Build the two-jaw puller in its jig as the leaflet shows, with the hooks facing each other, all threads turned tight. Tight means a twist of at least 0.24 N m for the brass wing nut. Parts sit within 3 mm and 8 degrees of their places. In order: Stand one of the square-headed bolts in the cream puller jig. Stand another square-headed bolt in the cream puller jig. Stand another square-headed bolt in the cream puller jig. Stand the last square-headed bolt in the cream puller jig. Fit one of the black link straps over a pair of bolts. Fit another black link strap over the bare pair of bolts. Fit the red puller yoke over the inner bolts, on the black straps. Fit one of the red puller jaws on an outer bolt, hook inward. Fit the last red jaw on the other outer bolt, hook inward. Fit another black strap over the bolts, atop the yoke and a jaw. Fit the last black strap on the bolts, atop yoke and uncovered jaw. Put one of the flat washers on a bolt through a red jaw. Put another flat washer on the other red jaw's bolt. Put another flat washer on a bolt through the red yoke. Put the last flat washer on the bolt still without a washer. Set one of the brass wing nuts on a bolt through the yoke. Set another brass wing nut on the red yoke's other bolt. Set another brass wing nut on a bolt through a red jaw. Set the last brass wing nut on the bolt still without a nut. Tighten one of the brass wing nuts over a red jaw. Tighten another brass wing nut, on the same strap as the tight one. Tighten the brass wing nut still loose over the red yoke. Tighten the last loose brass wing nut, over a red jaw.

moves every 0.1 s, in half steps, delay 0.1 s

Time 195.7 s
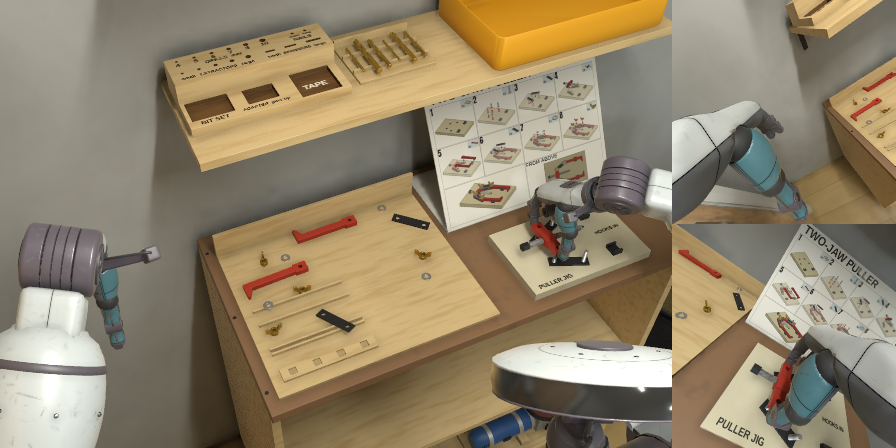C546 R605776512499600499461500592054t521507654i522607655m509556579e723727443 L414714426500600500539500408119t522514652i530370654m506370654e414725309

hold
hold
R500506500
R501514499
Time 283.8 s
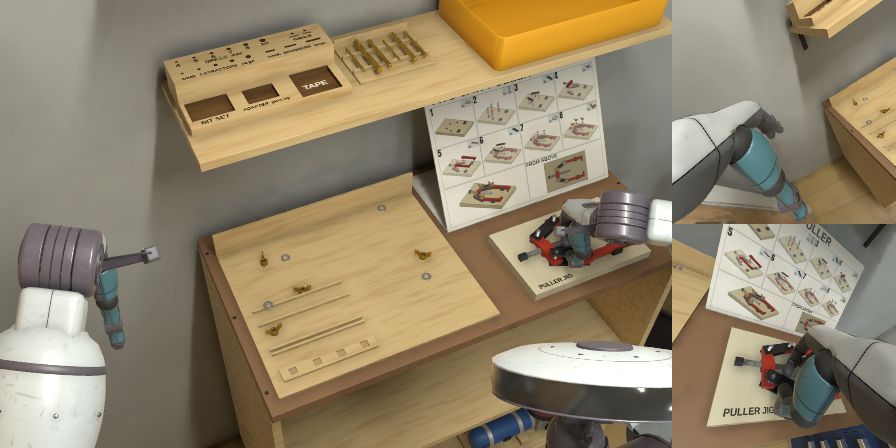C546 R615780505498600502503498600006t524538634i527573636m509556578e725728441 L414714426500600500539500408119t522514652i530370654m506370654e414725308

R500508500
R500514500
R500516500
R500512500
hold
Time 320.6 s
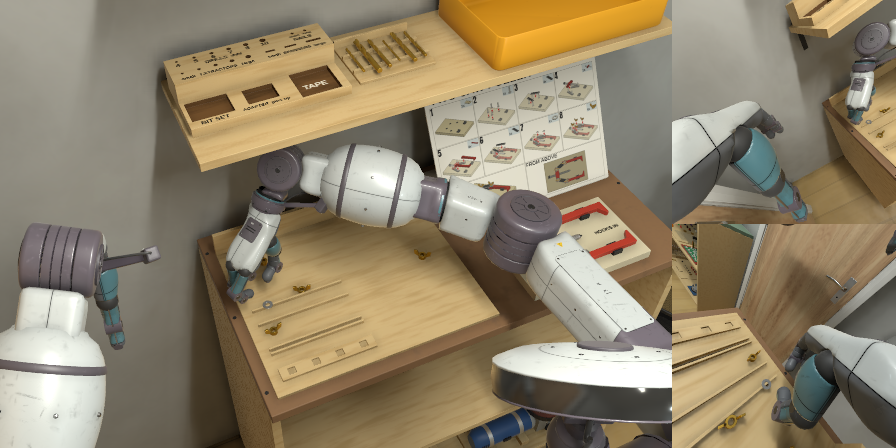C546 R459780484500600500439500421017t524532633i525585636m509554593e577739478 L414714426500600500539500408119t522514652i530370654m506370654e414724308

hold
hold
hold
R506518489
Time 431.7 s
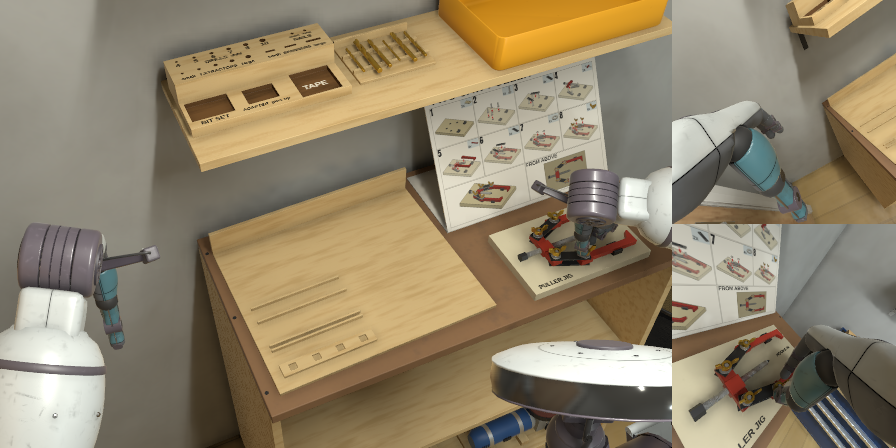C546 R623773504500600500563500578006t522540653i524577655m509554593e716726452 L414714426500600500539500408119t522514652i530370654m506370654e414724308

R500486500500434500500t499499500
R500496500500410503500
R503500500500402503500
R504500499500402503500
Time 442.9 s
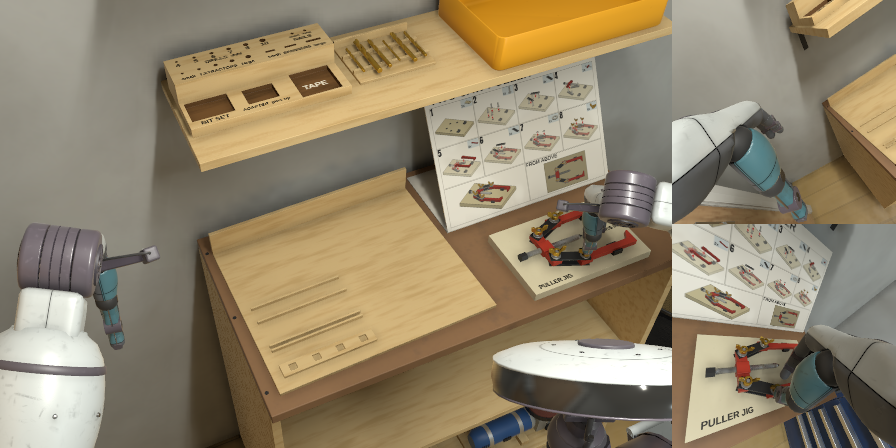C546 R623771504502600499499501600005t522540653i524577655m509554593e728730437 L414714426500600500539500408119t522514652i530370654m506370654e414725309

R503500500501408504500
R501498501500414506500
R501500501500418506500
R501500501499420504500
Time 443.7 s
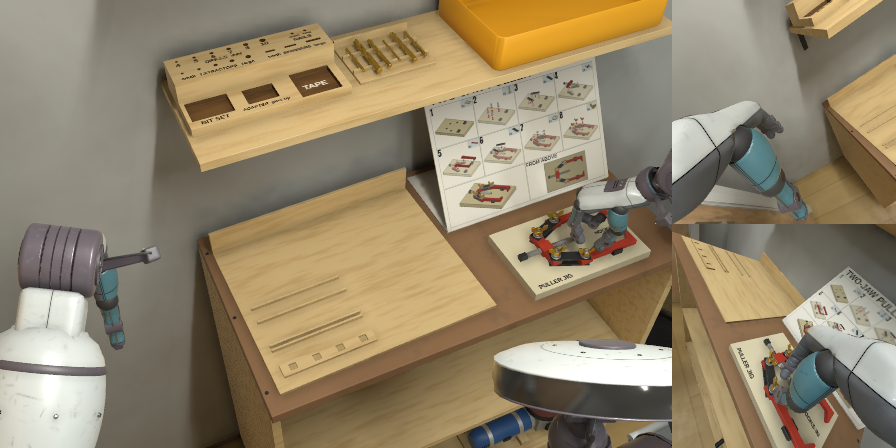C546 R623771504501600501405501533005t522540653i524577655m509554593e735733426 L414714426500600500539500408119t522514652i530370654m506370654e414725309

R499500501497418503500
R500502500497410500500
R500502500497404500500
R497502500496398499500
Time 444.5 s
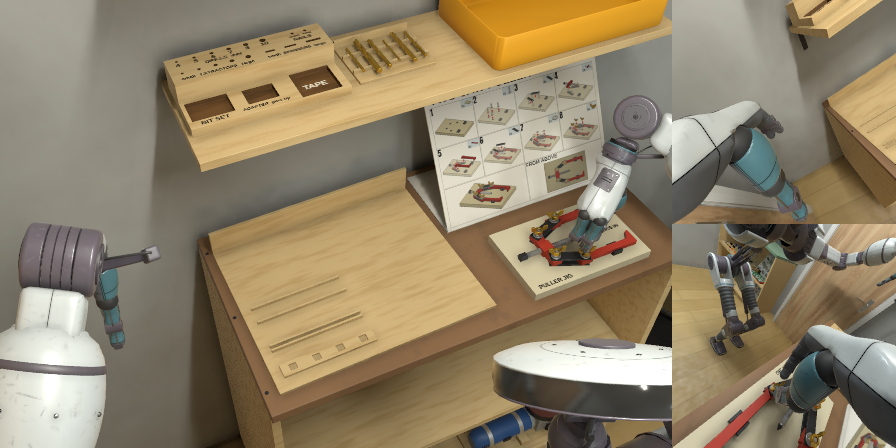C546 R623771504498600501448500414005t522540653i524577655m509554593e713734455 L414714426500600500539500408119t522514652i530370654m506370654e414725309

R499524499
R504520499
R501512499500508497500
R500506500500546497500
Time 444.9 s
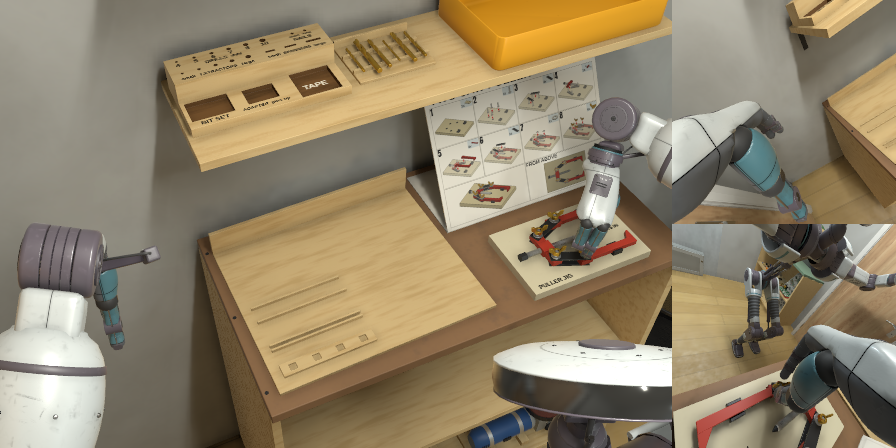C546 R623775504500600500450500413005t522540653i524577655m509554593e712728456 L414714426500600500539500408119t522514652i530370654m506370654e414725309

R500502500501586499500
R504498499501604501500
R504496499501606501500
R501498499501602501500t500499500
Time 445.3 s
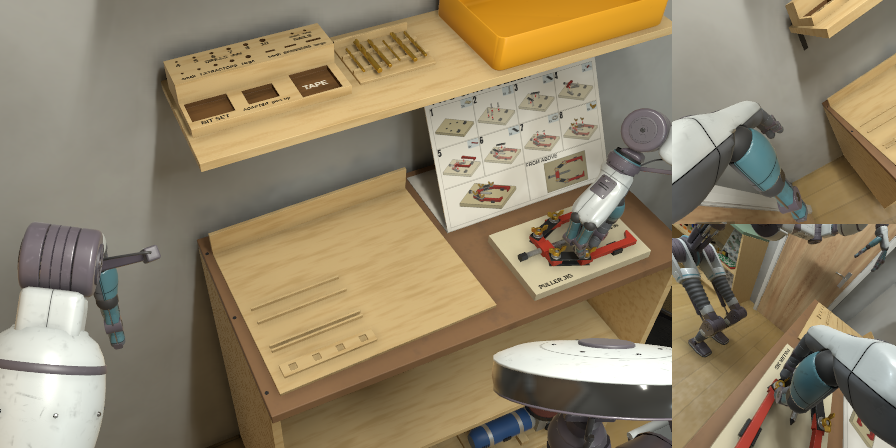C546 R623775504502600500404502470006t521539653i523578655m509554593e724731442 L414714426500600500539500408119t522514652i530370654m506370654e414725309

R499500499503598503500
R500498500503592503500t501500501
R501498499503586503500i500500501
R501500499503582503500
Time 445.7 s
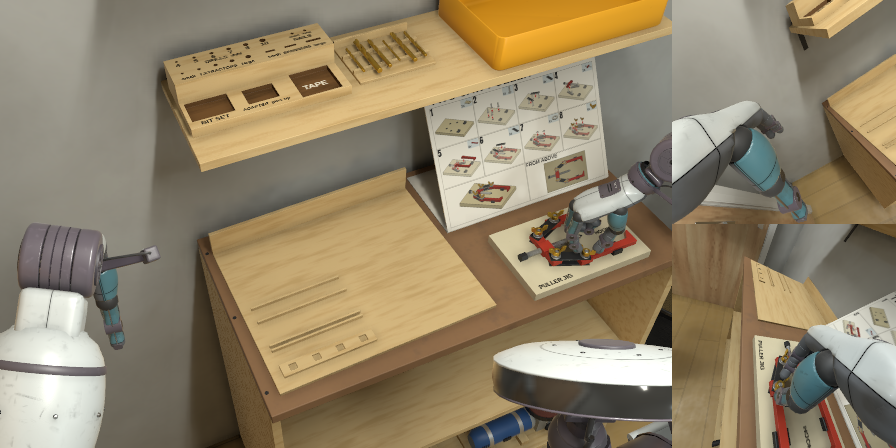C546 R623775504502600499404502529007t520538654i523577655m509554593e734733429 L414714426500600500539500408119t522514652i530370654m506370654e414725309

R500498500503580503500
R499498499504580501500t502501500
R499500499503580500500
R499500499503580500500t502502499i500499499
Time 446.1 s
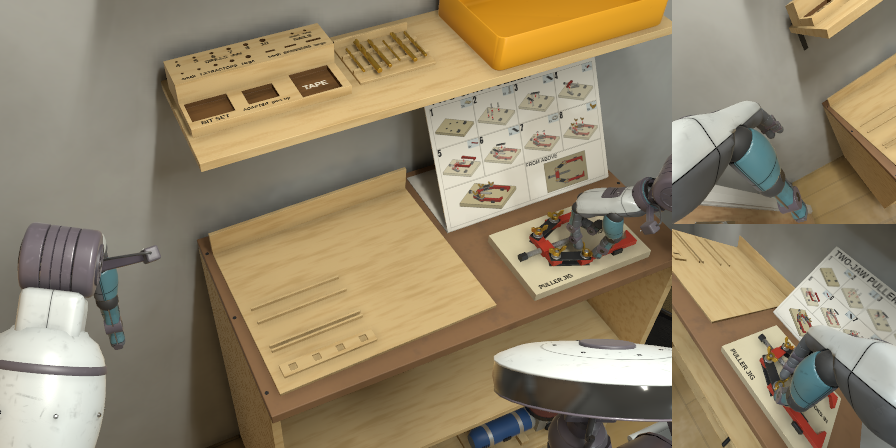C546 R623775504500600499437501577008t521538654i524578656m509554593e736734424 L414714426500600500539500408119t522514652i530370654m506370654e414725309

R500500500501580499500
R499498499501584499500
R497498500503590497500
R497498500501594496500
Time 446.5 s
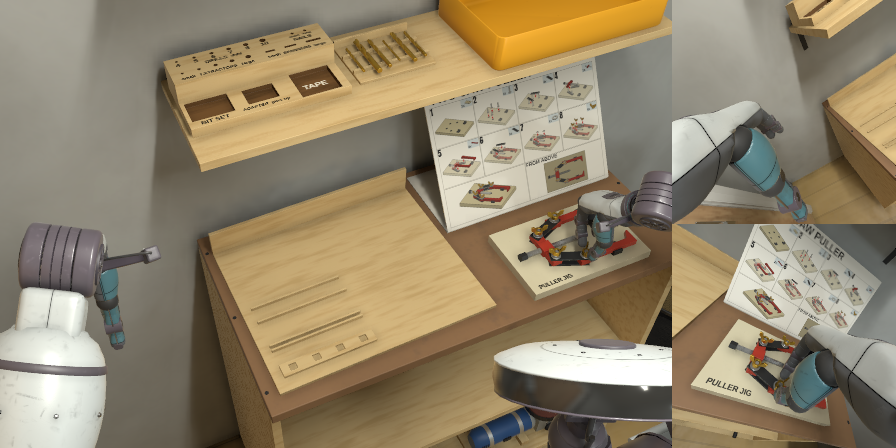C546 R623775504499600499503501600007t521539653i524577655m509554593e732733432 L414714426500600500539500408119t522514652i530370654m506370654e414725309

R499498501501598496500
R497500500501602496500
R497500500500606494500
R499498501500584494500
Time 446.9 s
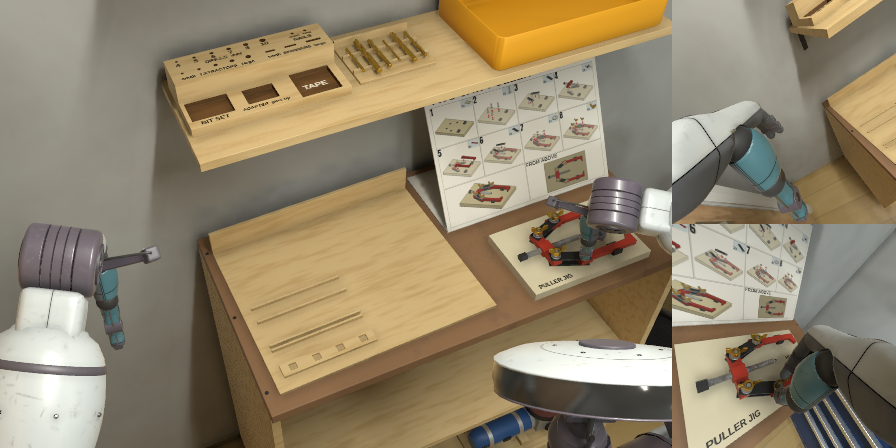C546 R623776504498600500569501572007t521539653i524577655m509554593e717734451 L414714426500600500539500408119t522514652i530370654m506370654e414725309

R497498500500540494500e461436535 Le501500501
hold
R503496500
R501498501499502499500
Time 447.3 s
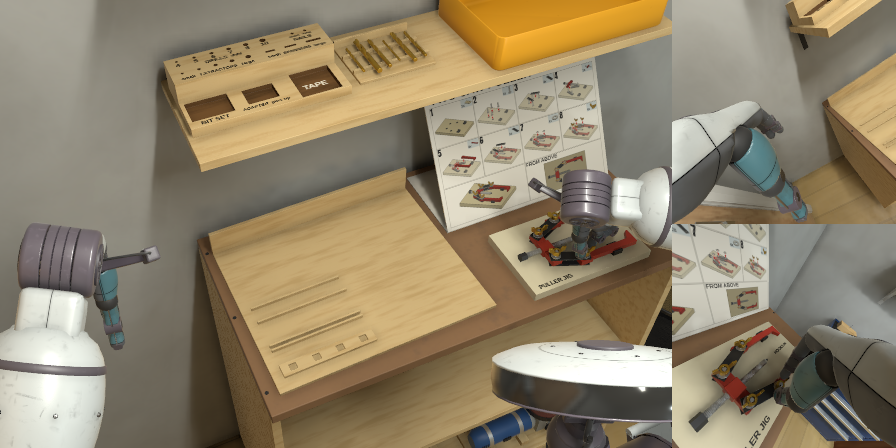C546 R623775504500600501576500565007t521539653i524577655m509554593e712726455 L414714426500600500539500408119t522514652i530370654m506370654e414725309

hold
hold
R500496500500484500500t501502500i499500501
R500490500500468500500
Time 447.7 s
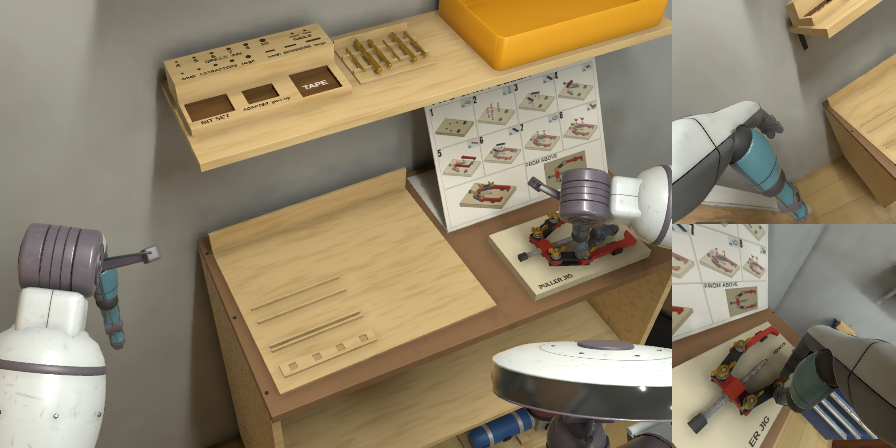C546 R623775504500600500573500568006t522539653i523577655m509554593e713726455 L414714426500600500539500408119t522514652i530370654m506370654e414725309

R503482500500462500500i500501500
R501478499500456500500i500500499
R500486500500434503500t499499500
R500494500500410503500
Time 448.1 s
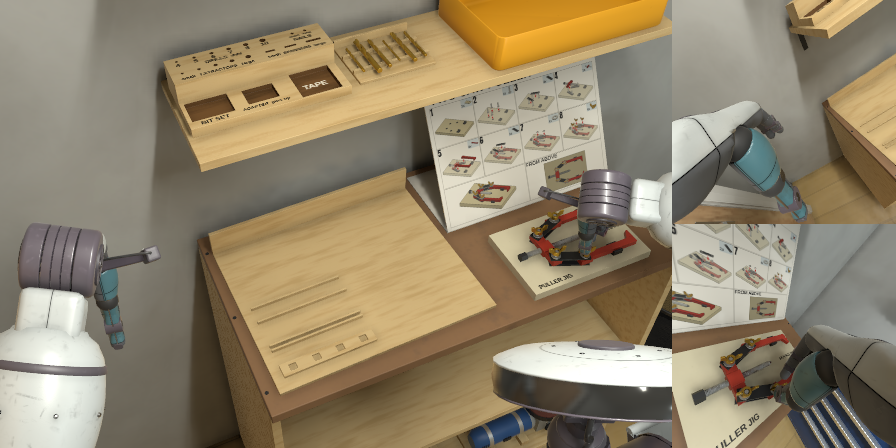C546 R623771504501600499535500594005t522540653i523577655m509554593e721728446 L413714426500600500539500408119t522514652i530370654m506370654e414725309

R504498499500402503500
R504498499501402504500
R503502500500408506500
R501500501499414504500
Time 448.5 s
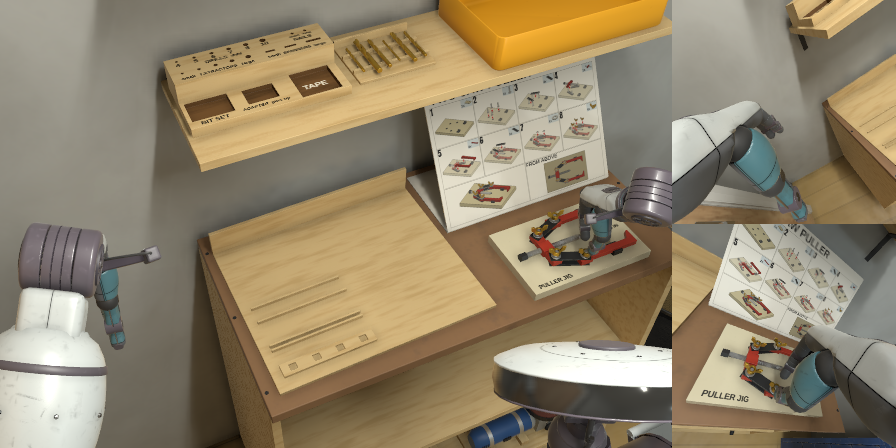C546 R623771504502600500474501597006t521539653i523577655m509554593e733733429 L414714426500600500539500408119t522514652i530370654m506370654e414725309

R499500501499418504500
R500500500500420506500
R501500501499422504500
R501502501499422504500
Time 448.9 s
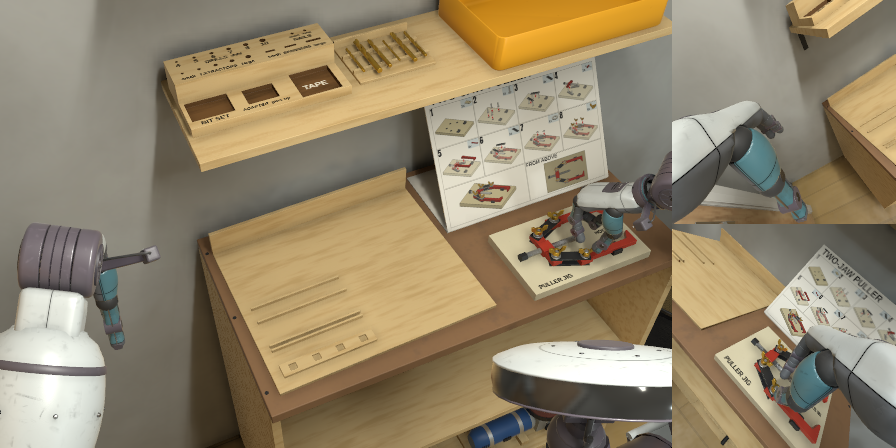C546 R623771504502600501424501565006t521539653i523577655m509554593e736734424 L414714426500600500539500408119t522514652i530370654m506370654e414725309

R500500503497420503500
R501500501497420503500
R499502501497418503500
R497502500497412500500
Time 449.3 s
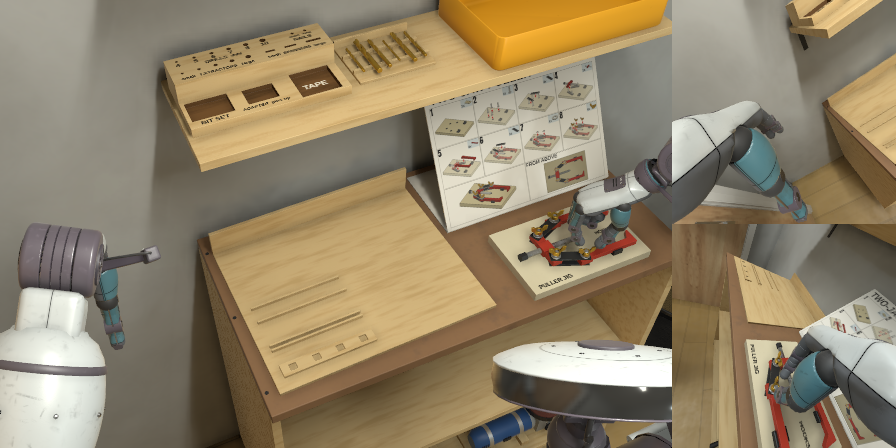C546 R624771504500600501400500502006t521539653i523577655m509554593e732734431 L414714426500600500539500408119t522514652i530370654m506370654e414725309

R497500500497404500500
R497500500496398499500
R497502500496394499500e431460587 Le501500501
R497500500496390499500
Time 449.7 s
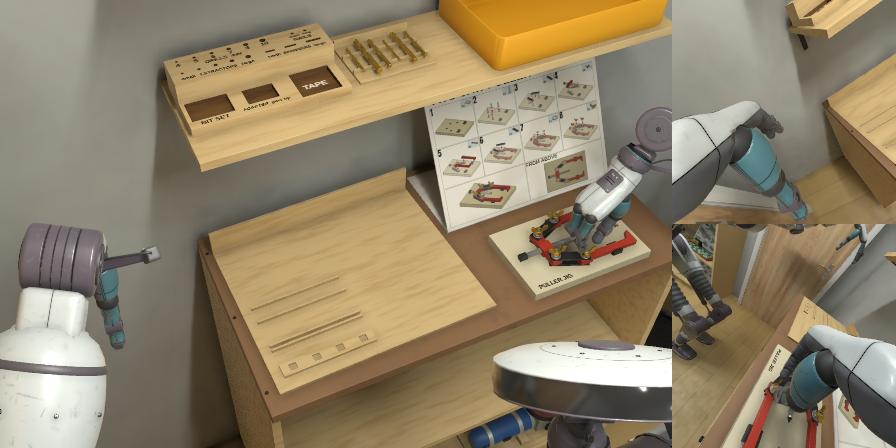C546 R623771504499600501424500436006t521539653i523577655m509554593e721732446 L414714426500600500539500408119t522514652i530370654m506370654e414725309

R500500500499392499500e424466579
R497516500497434497500 Le503494494
R500524500
R504522499
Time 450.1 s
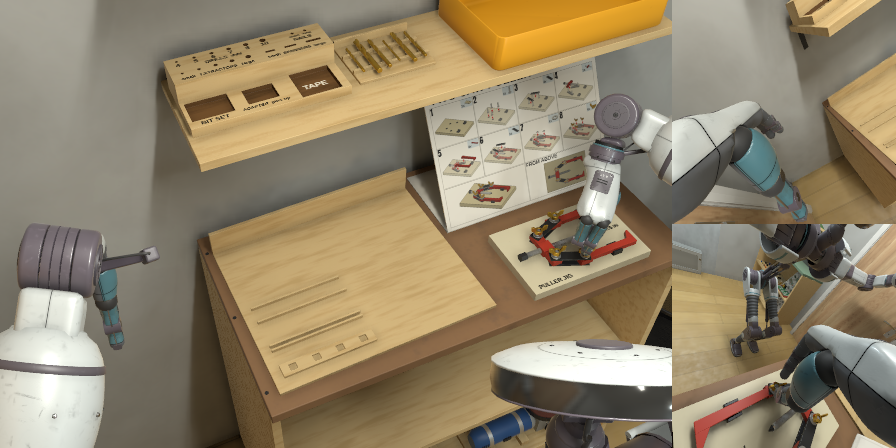C546 R623774504499600500456500410006t521539653i523577655m509554593e711729456 L414714426500600500539500408119t522514652i530370654m506370654e414724308

R501510499500510497500
R499504499500548497500e532500469
R500502500499586499500
R503500500500604500500
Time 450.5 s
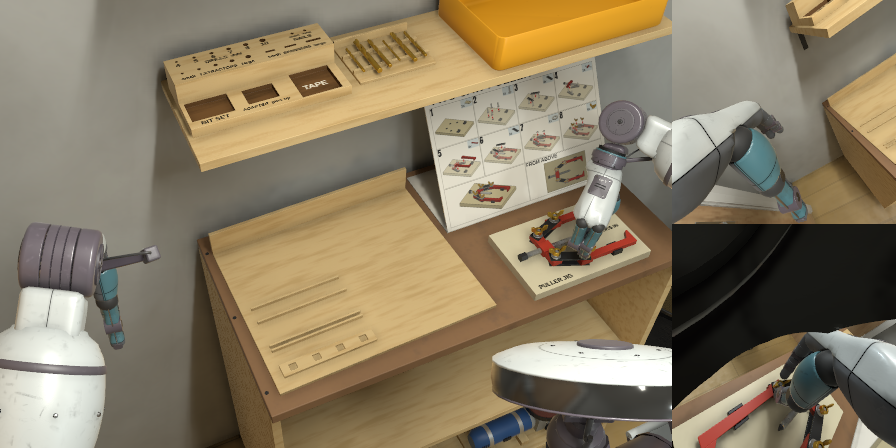C546 R623776504501600500429501429006t521539653i523577655m509554593e717729451 L413714426500600500539500408119t522514652i530370654m506370654e414724308

R504498499501606501500
R501498499503602503500
R501498499503598503500t501500500
R501498499503592503500i500499500
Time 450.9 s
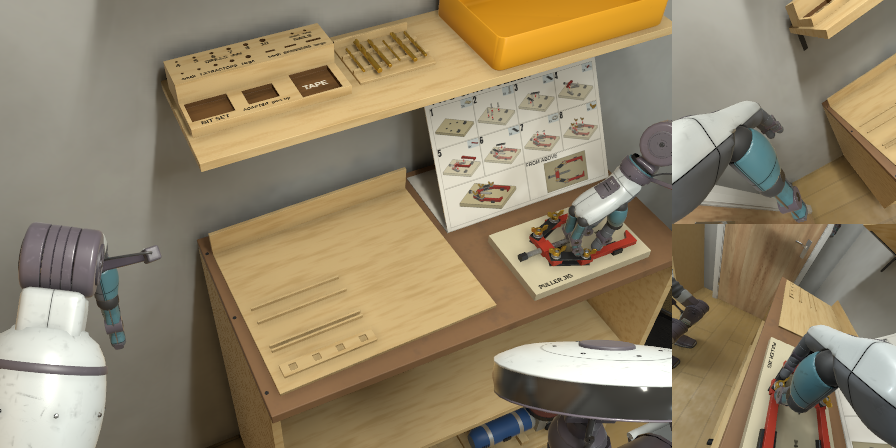C546 R623775504502600499400502506007t520539653i523578655m509554593e730733434 L414714426500600500539500408119t522514652i530370654m506370654e414724308

R501498499503586503500
R499498499503582503500t502500500
R499498499504580501500
R499500499503580500500i500499500
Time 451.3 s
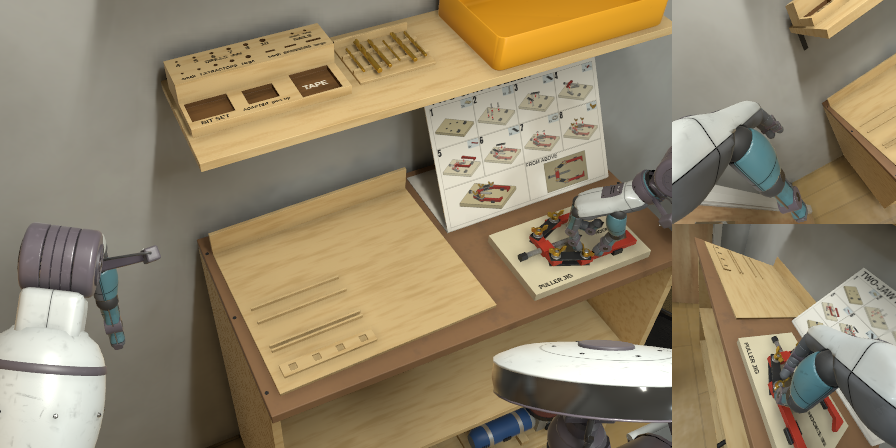C546 R623775504501600499421501562007t521538653i523578655m509554593e736734425 L414714426500600500539500408119t522514652i530370654m506370654e414724308

R500498500503580500500i500499500
R499498499503578500500
R499500499503578500500t502501500i500499500
R499500499501584499500
